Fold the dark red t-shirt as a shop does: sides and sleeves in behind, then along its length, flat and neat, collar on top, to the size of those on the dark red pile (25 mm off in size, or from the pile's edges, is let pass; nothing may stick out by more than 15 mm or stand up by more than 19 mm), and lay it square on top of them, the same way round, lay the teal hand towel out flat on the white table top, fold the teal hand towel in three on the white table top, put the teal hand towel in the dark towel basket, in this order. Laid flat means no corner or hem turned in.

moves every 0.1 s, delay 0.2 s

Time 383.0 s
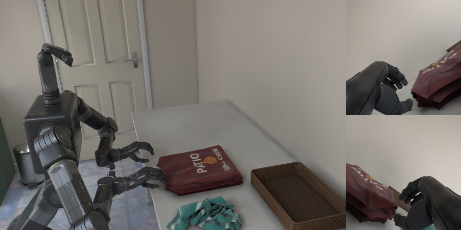C523 R470701536577560522558420516030t515524624i521569625m504570625r487569622l473572610e421680443 L456701591577561522442580484030t515475624i521431625m504430625r488431622l472428609e395687655

Lt547448468i505439477m500440493r497451495l492474494
Lt521440457i504456477m500434475r496441483l489458482
Lt496451461m501457476r497453479l491461478
Lt486472479i501491492r498476484
Lt490490493i501493493m500493493r499490491l499491492
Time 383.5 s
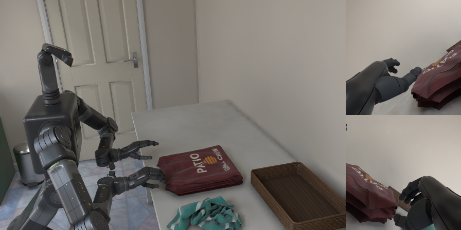C523 R470701536577560522558420516030t515524624i521569625m504570625r487569622l473572610e421680443 L456701591577561522442580484042t572425596i526368608m504369620r485384619l465403604e395687655

Lt494496499r499493492l500496496
Rt504502501i500504501m500501501 Lm500498498l500498498
Rt528515498i501521501m500512503r500506501l500501500 Lt497499501
Rt548535485i503548492m499543502r499520503l496510499 Lt499499500
Rt547552468i504558481m500561492r497549495l492524495
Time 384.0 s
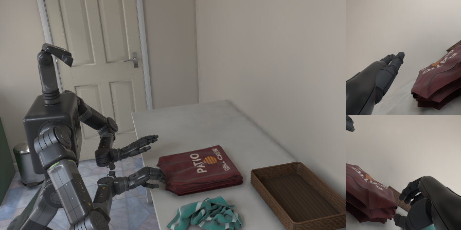C523 R470701536577560522558420516030t516525624i521570625m504570625r487569622l473572610e421680443 L456701591577561522442580484030t557397575i527357597m504347602r482356598l460378585e395687655

Rt521560456i504547477m500562479r496559483l489541484 Lt501500499
Rt494550461i502525483r497547479l492536481 Lt500500499
Rt488528478i501510491l496525482
Rt492509493i501505494m500509492r499510491
Rt494503500i501505494m500507494r499507492l499505494
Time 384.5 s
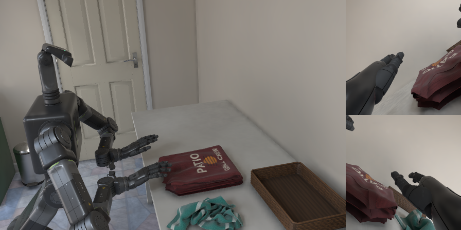C523 R470701536577560522558420516028t565598577i526638603m504645610r483635607l461615594e421680443 L456701591577561522442580484030t555396574i527356597m504347602r482355597l460377585e395687655

R503499501m500505495l499502497 L503500500
R507499502500501502500 L507500501500500502500
R513500503499501503500 L514500503499500503500
R519501504499501505500 L520500505499501505500
R524501505499501506500 L526502506498501506500t500500501
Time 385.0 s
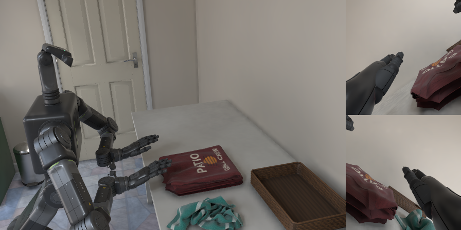C523 R472701536576561521559421516029t556604574i527643597m504653603r482644597l460622585e422680444 L457701591576561522441579484030t555396574i527356597m504347602r482355597l460377585e395687655

R528501506498501507500 L530502506498501507500e512488504
R531502506498501507500 L532502506498501507500e514487504
R532502506498501508500 L533502506498501507500e513488503
R531502507498501508500 L533503506498501508500e512489503
R531502506498501508500e519492511 L532503506498501508500e512489502
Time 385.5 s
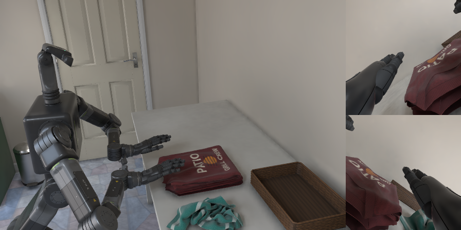C523 R484702539570570518567428517029t556604574i527643597m504653602r482644597l460623585e428679447 L471702594569570519432572482030t556396575i527356597m504347602r482355597l460377585e400682658

R531503506499501507500e518493511 L532503506498501507500e511489501
R531503506499501506500e516494512 L532503506498501506500e511491499
R531504506499501505500e515496513 L532504506499501505500e511492498
R531504507499500504500e514496513 L531505506499501504500e511493497
R531504507499500504500e514496514 L531505506499501503500e512493495
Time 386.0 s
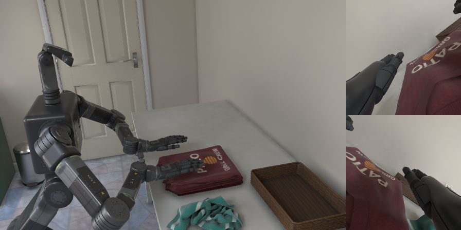C523 R502705543559580514578440518029t556604574i527643597m504653602r482644597l460623585e439675455 L490705598558580514422560481030t555396575i527356597m504347602r482355597l460377585e408675658

R530504506499501504500e513496514 L530504506499500503500
R530505506499501503500e513496516 L531505506499500504500
R530506506499500503500e513496516 L531506506499501504500
R531507506500500504500e513496517 L531506506499501504500
R531506507500500504500e513496519 L530506506499500503500
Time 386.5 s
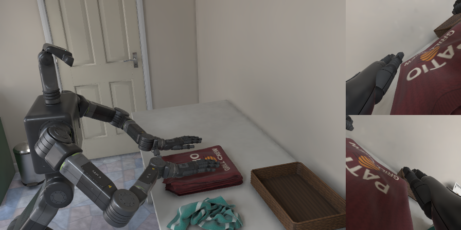C523 R519709547553584512582446519029t556604574i527643597m504653602r482644597l460623585e446673463 L506709602552584513418554481030t555396575i527356597m504347602r482355597l460377585e415672654

R529506506499501503500e512495520 L528506505499500503500
R526505505499501503500 L525506505499500503500
R521504504 L521504504499500502500
R514503503500500502500 L515502503500501501500
R508501502 L508501502500500501500
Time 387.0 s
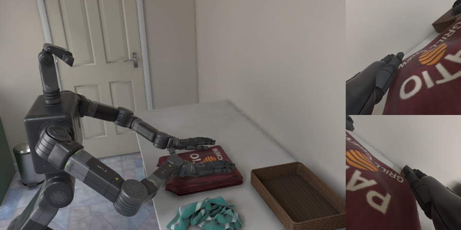C523 R533712550547588510585452519029t556604574i527643597m504653602r482644597l460623585e451671471 L520713604547588511415548480030t555396575i527356597m504347602r482355597l460377585e420670650

R503499501
L499499500500500500500
hold
L499499500
hold
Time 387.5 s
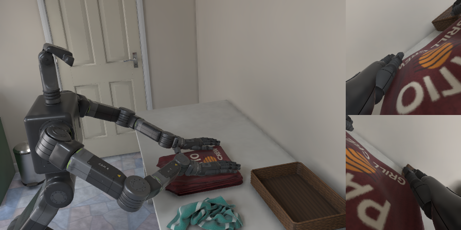C523 R537714551546588510586453519029t556604574i527643597m504653602r482644597l460623585e452671475 L525714605546588510414547480030t555396575i527356597m504347602r482355597l460377585e422669648

hold
L499499499
L498499499
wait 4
R499500500 L499500500
R499502500 L499502500
R499504501 L499504499
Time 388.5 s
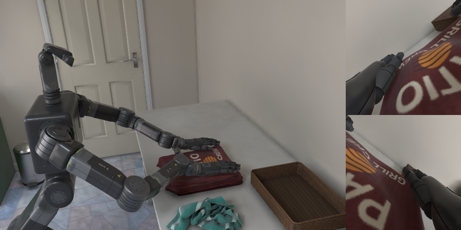C523 R537714551546588510586453519029t556604574i527643597m504653602r482644597l460623585e452671475 L524714605546588510414547481030t555396575i527356597m504347602r482355597l460377585e422669648

R499504501 L500504499
R499505501 L500504499
R500505500 L499504500
R499505500 L499505500
R499504500 L499505500
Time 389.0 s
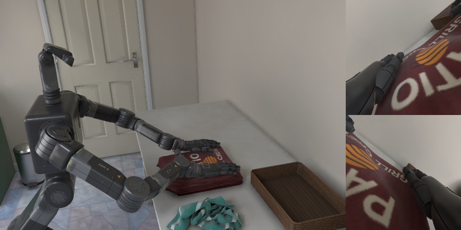C523 R537717552546588510586453519029t556604574i527643597m504653602r482644597l460623585e452672476 L525717605546588510414547481030t555396575i527356597m504347602r482355597l460377585e422671646

R499505501 L499505500
R499505501 L499505500
R499505500 L499505499
R499504500 L499504499
R499504501 L499504499
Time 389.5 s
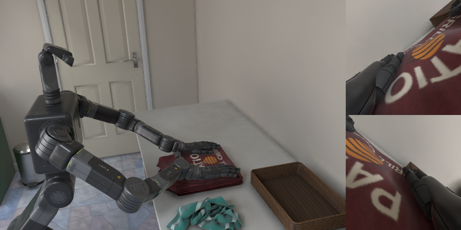C523 R537719552546588510586453519029t556604574i527643597m504653602r482644597l460623585e451673477 L525719605546588510414547481030t555396575i527356597m504347602r482355597l460377585e421672646

R499504501 L499505500
R499505500 L499505500
R499504500 L499504500
R499503501 L499503499t500500499
R499502501 L499503500
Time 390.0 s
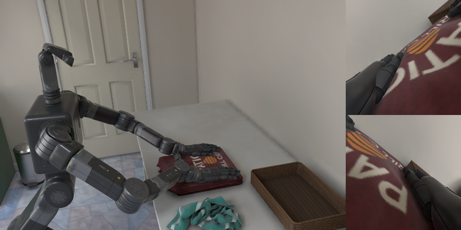C523 R537722552546588510586453519029t556604574i527643597m504653602r482644597l460623585e450675478 L524722605546588510414547481030t555396575i527356597m504347602r482355597l460377585e421673645

R499501500
Lt501500500
hold
hold
hold
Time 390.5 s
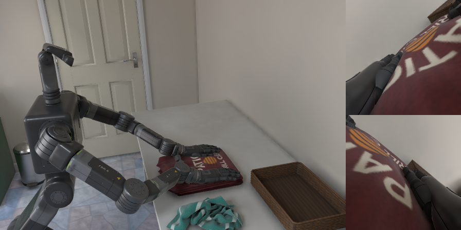C523 R537724552546588510586453519029t556604574i527643597m504653602r482644597l460623585e450675478 L524724605546588510414547481030t555396574i527356597m504346602r482355597l460377585e421674644

R499500500 L499501500
R499503500 L499503500t501501501
R499504500 L499504500
R500504500 L500504500m500501500
R500504500m501500500 L500504500
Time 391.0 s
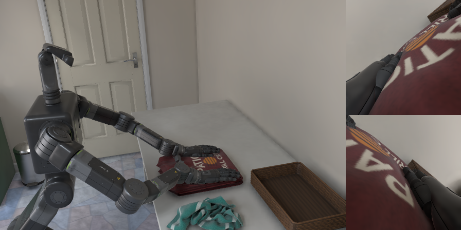C523 R537725552546588510586453519030t556604574i527644596m504653602r482644597l460623585e450676479 L524724605546588510414547481030t556396574i527356596m504346602r482355597l460377585e421674644

R499504500 L499504500t500500501
R499505500 L499505500i499501501
Rm500499501 L500506500t501501501
R499505500i499499501m500499502
R500506500t500499500m500498502 L499506501t501501501m501501502
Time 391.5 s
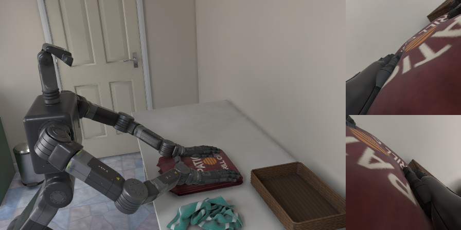C523 R537725552546588511586453519030t556604574i527644596m505654601r482644597l460623585e450676479 L524725604546588510414547480030t556396574i527356596m504346601r482355597l460377585e421675643

R500506500m500498503 Lt500501501
R499506499 L499507501
R499507500i500499502m500497503 Lm500502502
Rt501499501 L499507500m500502502
R499507500t500500501m499497502 Lm500502502
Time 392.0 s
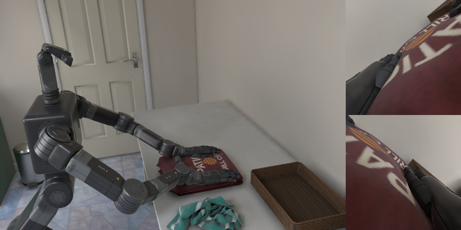C523 R537725552546588511586453519030t554604574i527644596m505655601r482644597l460623585e450676479 L524725605546588509414547480030t555396574i527356596m505346601r482355597l460377585e421675643

Li500501502
Rt501499501 L499508500t502501501
Rt502499501m499498503
Rt503499501 Li499501500
R500508500 Li499500499m499502503
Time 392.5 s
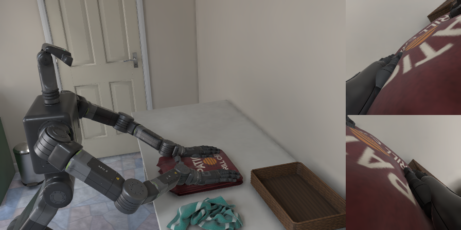C523 R537725552546588511586453519029t554604574i527644597m504653601r482644597l460623585e450676479 L524725605546588509414547480030t555396574i527356597m505347601r482355597l460377585e421675643

Li500501500
Rm500497503 Li500502502
Rt501499501i500498501 L500507501t502501501
Rm500497503
hold
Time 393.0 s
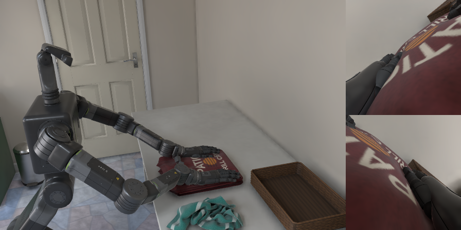C523 R537725552546588511586453519030t556604574i526644597m504654601r482644597l460623585e449677480 L524725604546588509414547480030t556396574i526357596m504346602r482355597l460377585e421675643

Rt500499501 Lt502501501
Lt501501501i500501502m500502502
Rt500500501m500498503
Lt500501501
Li500502502m500502502
Rt501499500
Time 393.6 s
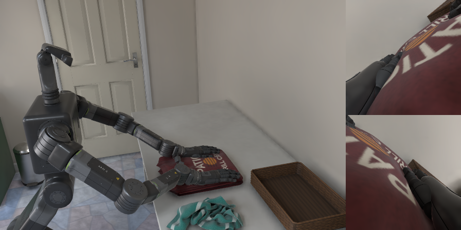C523 R537725552546588511586453519030t556604575i527643596m505654602r482644597l460623585e450677480 L524725604546588510414547480030t556396574i527356597m504347602r482355597l460377585e421675643

Rt499500500
Rt499500500i501499502m499497503 Li500501501
Lt502501501
Rt498501501
Rt498501501
Rt499500501i501499501
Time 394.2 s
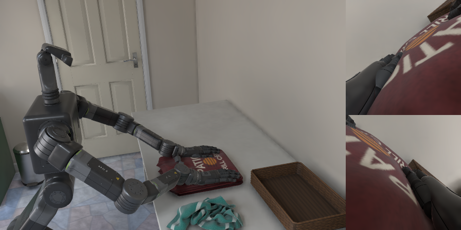C523 R537725553546588511586453519030t557603574i526643597m504653602r482644597l460623585e449677480 L524725605546588509414547480029t556396574i527357597m505347602r482355597l460377585e421675643

hold
R500506499t501499501 L500506500m500501502
R500504499t500499500 L500504500
R500501499t501499500 L500501501
R500497498 L500497501i500501501m500501501
R499493498499500500500 L500493501m500502501
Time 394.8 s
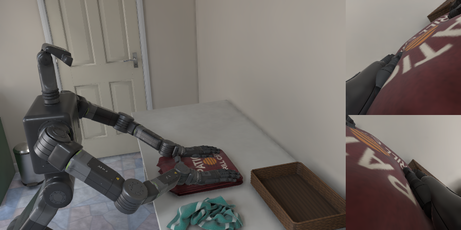C523 R537725552546588511586453519029t555604575i527643597m504653602r482644597l460623585e450676479 L524725604546588510414547480030t556396574i527357597m504346602r482355597l460377585e421675643

R499489498 L499489501501500500500
R500486499i499500500 L499486501501500500500
R499485499499500500500i499501499m500501499 L499485501i500499499m500499499
R499486499t500501500m501502498 L499486500t499499499
R499488499m501502497 L499488500
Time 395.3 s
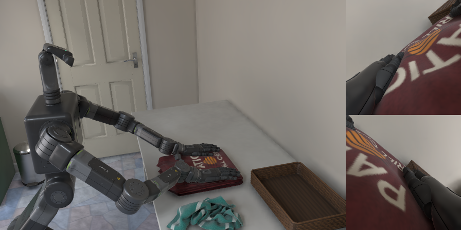C523 R537722552546588510586453519028t556603574i527643598m504651605r482644597l460623585e450675477 L524722605545588511414547481029t557397575i527358598m504348603r482355597l460377585e421674645

R500490499 L500491500m500499499
R500492499m500501499 L500493500501500500500
L499496500
hold
hold
